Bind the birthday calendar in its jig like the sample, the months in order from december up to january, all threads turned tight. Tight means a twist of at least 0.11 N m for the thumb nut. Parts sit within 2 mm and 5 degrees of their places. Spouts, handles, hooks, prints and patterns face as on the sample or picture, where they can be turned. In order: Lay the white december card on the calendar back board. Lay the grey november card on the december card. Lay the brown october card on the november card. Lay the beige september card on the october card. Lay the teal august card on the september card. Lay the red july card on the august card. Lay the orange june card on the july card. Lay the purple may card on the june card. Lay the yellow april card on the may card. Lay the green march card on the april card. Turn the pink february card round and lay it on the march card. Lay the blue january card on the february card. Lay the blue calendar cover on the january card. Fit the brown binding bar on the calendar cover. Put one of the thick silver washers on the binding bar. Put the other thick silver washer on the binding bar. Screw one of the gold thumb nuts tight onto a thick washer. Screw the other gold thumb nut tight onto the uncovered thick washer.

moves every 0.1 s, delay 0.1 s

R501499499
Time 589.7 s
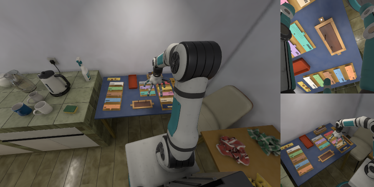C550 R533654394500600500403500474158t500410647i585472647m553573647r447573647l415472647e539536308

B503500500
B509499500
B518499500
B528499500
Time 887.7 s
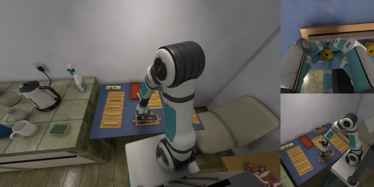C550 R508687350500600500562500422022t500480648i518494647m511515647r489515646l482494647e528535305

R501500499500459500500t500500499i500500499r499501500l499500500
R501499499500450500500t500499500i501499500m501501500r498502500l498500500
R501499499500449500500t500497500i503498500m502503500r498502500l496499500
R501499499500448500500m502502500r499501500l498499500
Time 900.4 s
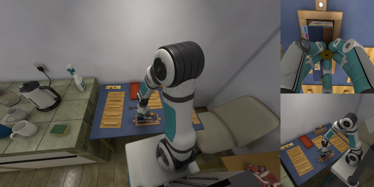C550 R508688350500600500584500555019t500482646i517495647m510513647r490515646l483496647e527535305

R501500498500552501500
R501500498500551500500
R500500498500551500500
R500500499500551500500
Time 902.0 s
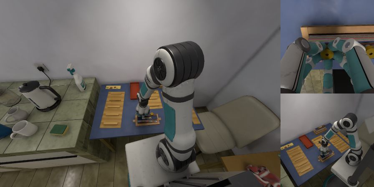C550 R508688350500600500563500422018t500482646i517493647m512512647r492514646l483496647e527535305

hold
Ri490507494m487494494r502491496l515498493
Rt500504498i495504497m494497497r501495498l507498497
R501500499500499500500t500499500i499500500m499500500r499500500l500499500
R501500499500498500500i501500500m500501500l499499500
R501500500500498500500r499501500
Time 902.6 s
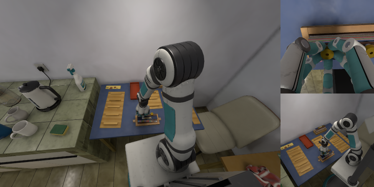C550 R508688350500600500564500423020t500481647i517492647m513512647r492515646l482497647e527535305

R501500500500485500500t500499500m500502500l499499500
R501500499500464500500i501500500r499501500l499499500
R501499499500452501500t500497500i503499500m501503500r498503500l497499500
R501499500500448501500i502498499l498499500
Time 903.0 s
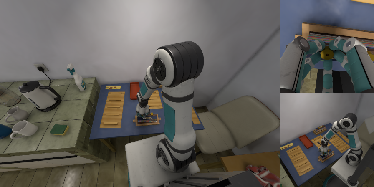C550 R508688349500600500587500451023t500479647i520492647m514514647r490516646l481496648e527536305

R501499500500447500500t500499500r499501500
R501499500500447500500i501500500l499499500
R501499499500461500500m500502499r499500500l499499499
R502499499500483500500i500502500l499499499
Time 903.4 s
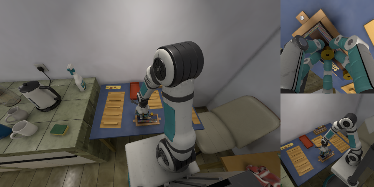C550 R508688350500600500598500518027t500478647i521491646m515516647r489518646l479495648e527536305

Rm499502500r498500501l500499500
R501499500500500501500l500499500
hold
hold
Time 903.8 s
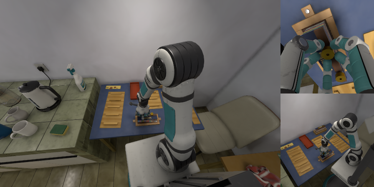C550 R508688350500600500595500533029t500478647i521493647m514518647r487518647l478494647e527536305

R501499499t500501500r501499500l501500500
R501499499500501500500t500504500i496501500m497497500r503496500l504501500
R501499499500502500500t500505500i495502500m497496500r503495500l505501500
R501499499500503500500t500505500i495502500m497496500r504495500l505501500
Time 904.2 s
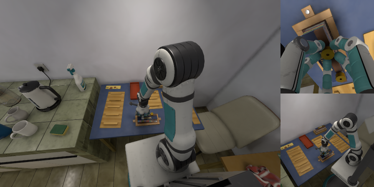C550 R508688350500600499595500532024t500480647i520493647m512517647r488516647l480494647e527535305

R501499499500503500500t500502500i499500500m497495500r501499500l506502500
R501500499500503500500t500500499m500499499l506502499
R501500499500505500500t500504498i495502498m497497498r503495497l503501498
R501500500500519500500t500507497i490504495m494493495r506491495l506502496
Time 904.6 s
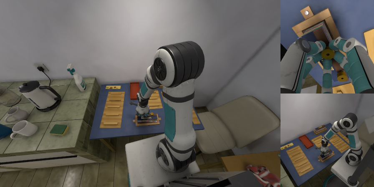C550 R508688349500600499596500527022t500481647i519493647m512515648r489515648l484495648e527535305

R501500500500533500500t500508497i489504495m493492495r507491495l508502495
R502500499500540500500i490505495r506491495l509501495
R502499499500542500500i491508495m490493495r504489495l510498495
R502499499500542500500t500507496i491510494m488495494r502488495l511496495
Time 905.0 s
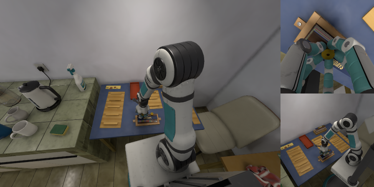C550 R508688350500600500596500471020t500483647i517490647m516511647r494516647l484498646e527535305

R502500499500539500500i492512494m485497494r500487495l511495495
R501500498500525500500i494511495m484498495r499485494
Rm487497496r497485495
hold
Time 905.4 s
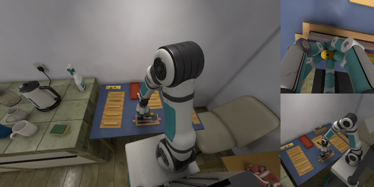C550 R508688350500600500579500439019t500483647i515490646m512513646r496517647l484497646e527535305

hold
R501500499500508500500t501509495i493514494m488495494r496483494l514494494
R501500499500515500500t501510495m487495493
R501500499500518500500t501510495
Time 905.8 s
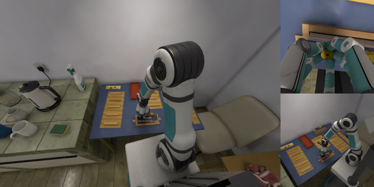C550 R508688350500600500572500431018t500483647i515489646m512512646r497516646l484498646e527536305

R501500498500517500500
R501500498500511500500t501510496m486496494
R501500498500505500500t501510495i493516494m484496494
hold
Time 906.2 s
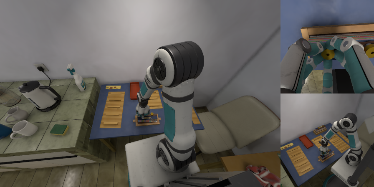C550 R508688350500600500561500421018t500483647i514488646m514512646r492513647l485499646e527536305

hold
R502500498500500500500t500505498i495505498m493496497r501493497l506498498
R502500498500499500500t500500501i499500500m500499500r501500500l501500500
R502500499500498500500t500499500i501500500m500501500r500501500l500499500
R502500499500495500500r499501500l499499500
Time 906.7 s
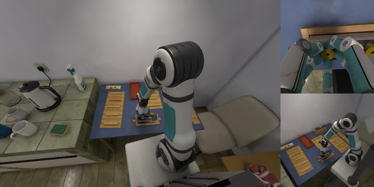C550 R508688350500600500562500422020t500481648i515486647m516511647r492514647l484500646e527536305

R502500499500478500500t500500499i502502500m499502500
R502499499500459500500t500499500i502501500m500502500r499501500l499499500
R502499499500450500500t500496500i505500500m502504500r498503500l496498500
R501499499500448500500t500496499r498503500
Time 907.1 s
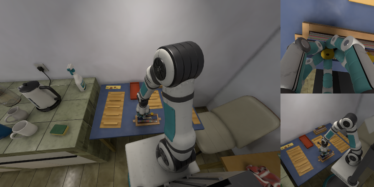C550 R508688350500600500589500454023t500480648i517487647m516513647r490515647l482499646e527535305

R501499499500449501500i502499500m501502500
R502498499500450501500t500500499i501503500m498501500r498502500l499498500
R502499499500464500500t500501500i501505500m497501500l499497500
R501499499500484500500i501505500m497502500l499497500
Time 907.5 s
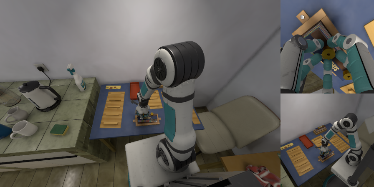C550 R508688349500600500598500519029t500477647i520487646m517516647r489518647l479497646e528535305

Ri500504500r499500500l499497501
Ri500502500
Rt500501500m499500500r500498500
R501499500500501500500t500505500i497502500m497496500r503495500l504501500
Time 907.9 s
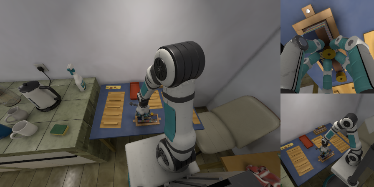C550 R508688349500600500595500533029t500478647i521492647m514518647r487518647l478493647e528535305

R501499500500502500500t500505500i496502500m496496500l505501500
R501500499500503500500t500505500i495502500m496495500r504495499l506502500
R502500499500503500500t500502500i500501500m500500499r504494499l506502500
R502500499500502500500t500500499r501499499l506502499
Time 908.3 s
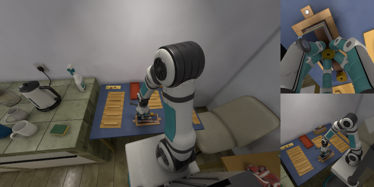C550 R508688349500600500596500530021t500482647i519493647m512516648r490514648l483495647e527535305

R501500499500503500500l506502499
R501500499500515500500t500505498i493503497m495494497r504495497l504501497
R501500499500530500500t500508497i489504495m492490495r506491495l507502495
R501500500500539500500i490504495m493492496r505492496l506501496
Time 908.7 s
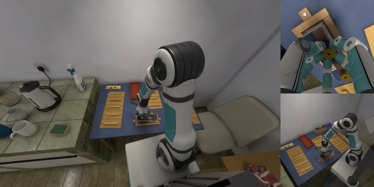C550 R508688349500600500600500506019t500483647i518491647m513515647r492513647l485497647e527535305

R502499499500541500500t500506498i492507496m492493496l507499497
R502499499500542500500t500506497i493510496m489495496r503491496l509497496
R502500499500542500500t500508496i492513495m487495495r501489495l511495495
R502500500500530500500i491514494r499489496l510496496
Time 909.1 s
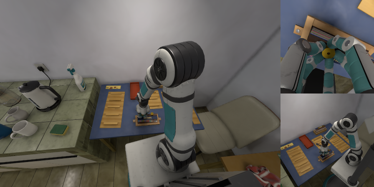C550 R508688349500600500585500447019t500482647i518489647m513514647r495515646l487497646e528535305

R502500500500513500500r498487496l508497497
R502499499r498487495l510496496
Ri493513495r499487495l510495496
hold
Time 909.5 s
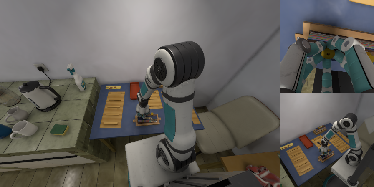C550 R508688349500600500579500438018t500482647i516489647m512514647r490511647l486497646e528535305

Rt500509495i493514494m489494494r504491495l511495495
R502500499500506500500t500510494i491515493m488493493r505490494l513494494
R502500499500513500500t500511495
R502500498500517500500t500510495m487493493
R503500499500517500500
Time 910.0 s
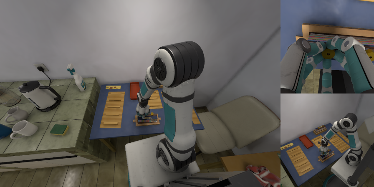C550 R508688350500600500571500429018t500483647i516488646m513513647r491512647l486498646e528535305

R503501499500513500500m485494493
Rm484495493r503488494
R503500498
hold
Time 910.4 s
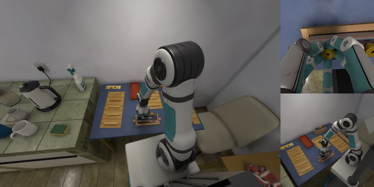C550 R508688350500600500561500420018t500483647i515487646m514512647r492513647l485499646e528535305

R501499499500500500500
Rt501510495i493517494r502487494
hold
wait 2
R501499499500500500500t501510495m483495493r501486493
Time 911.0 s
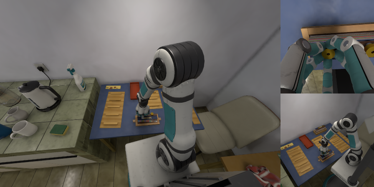C550 R508688350500600500561500421018t500483647i515487646m514512647r492513647l486499646e527535305

hold
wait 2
Rt500506497i494506497m490496496r502492496l507498497
R503500499500503500500t500501500i499502500m498499500r500498500l501499500
Rt500499500i501500500m500501500r499500500l500499500
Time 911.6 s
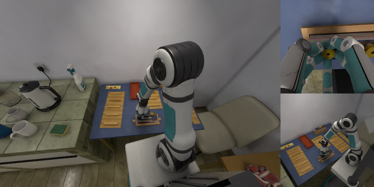C550 R508688349500600500562500422018t500483647i515487646m515513647r492513647l485499646e527535305

R503500498r499500500l499499500
Rt500500499i502501499m500502499r499501499
Rt500500499i502502500m500502500l499499500
Rt500497499i505501500m502504500r497503500l496497500
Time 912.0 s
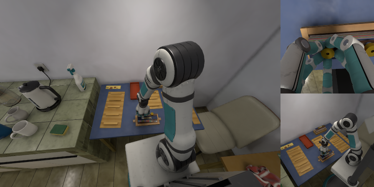C550 R508688349500600500560500420022t500480647i516485646m515513647r491514647l484499646e527535305

Rt500493499i509502500m503507500r494507500l491494500
Rt500489499i513501500m503509500r493509500l488493500
Rt500489500i513502500m504510500r492510500l488494500
Rt500490500i512501500m505510500r493510500l489495500
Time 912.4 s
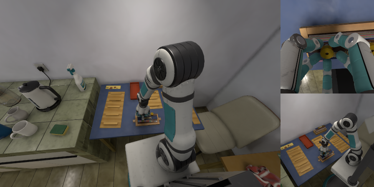C550 R508688349500600500560500420035t500473646i525487646m518520647r486519646l476494646e527535305

Ri507501501m503507500
Ri503500500r497505500
hold
hold
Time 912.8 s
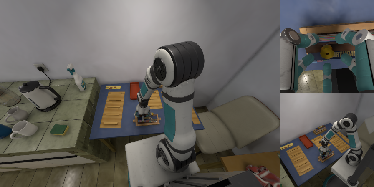C550 R508688349500600500560500420057t500463646i535488646m522529647r479530646l466489646e527535305

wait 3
R501499500
hold
R501495499
R501487499
R503478500
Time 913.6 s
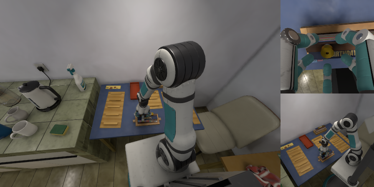C550 R508687349500600500560500420058t500463646i535488646m522530647r479530646l465489646e528535304

R508469501
R517465503
R531469507
R543476510
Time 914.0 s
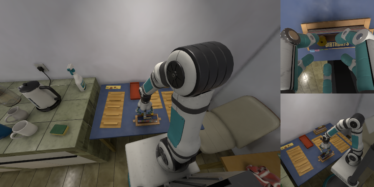C550 R513674351500600500560500420058t500463646i535488646m522530647r479530646l465489646e533531294

R548483512
R549486512
R549487512
R546488511
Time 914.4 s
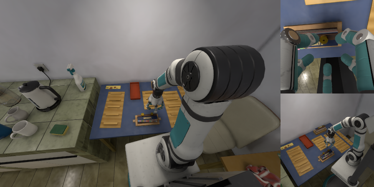C550 R533666356499600500560500420058t500463646i535488646m522530647r479530646l465489646e540529287

R539490510
R530493507
R519495504
R511497503
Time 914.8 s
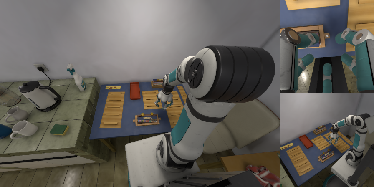C550 R549662360499600500560500420058t500463646i535488646m522530647r479530646l465489646e543529287

hold
hold
hold
hold
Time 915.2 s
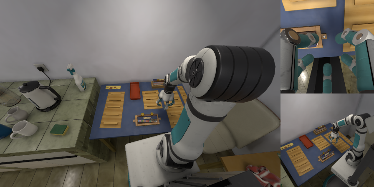C550 R550662361500600500560500420058t500463646i535488646m522530647r479530646l465489646e543529287

hold
R500500499
hold
hold
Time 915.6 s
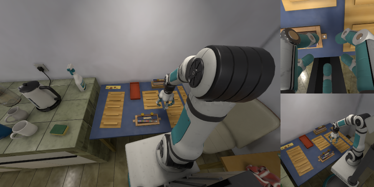C550 R550662360500600500560500420058t500463646i535488646m522530647r479530646l465489646e543529287

hold
hold
hold
hold
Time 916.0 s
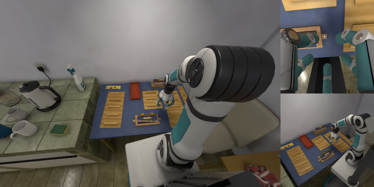C550 R550662360500600500560500420058t500463646i535488646m522530647r479530646l465489646e543529287

done
